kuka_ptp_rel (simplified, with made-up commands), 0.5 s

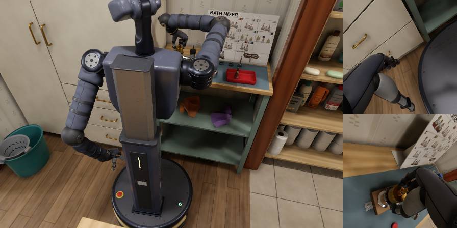R joints 104 16 -101 91 73 -104 123, 570 -78 974, 0 0 -100, 62 -78 0, 29, tips 14 17 124, 16 76 126, 6 45 63, -10 43 56, -22 42 51. L joints -46 13 -13 74 52 15 -36, 68 242 409, 0 0 -100, -100 0 0, 96, tips 15 12 123, 21 -106 124, 4 -106 125, -13 -107 122, -28 -104 102. Torso joints 626. Base. Camera -770 -228 1673, 72 10 -68, 16 -99 1

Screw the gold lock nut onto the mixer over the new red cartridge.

R: PTP_REL {A1 1.44, A2 9.78, A3 -0.74, A4 11.68, A5 -7.15, A6 17.47, A7 -24.66}
R: GRIP(28.9)
L: PTP_REL {A1 -0.08, A2 -0.06, A3 0.12, A4 0.14, A5 0.01, A6 -0.12, A7 -0.11}
